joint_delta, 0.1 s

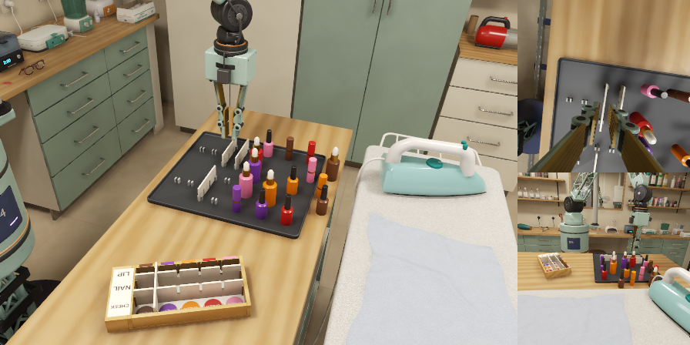R joints -41 39 112 -2 29 -48, 570 456 96, 0 -2 -100, 100 0 0, 18. Torso joints 148. Camera 956 -569 729, -22 78 -58, 95 30 4

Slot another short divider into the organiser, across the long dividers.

R502502503515488484500
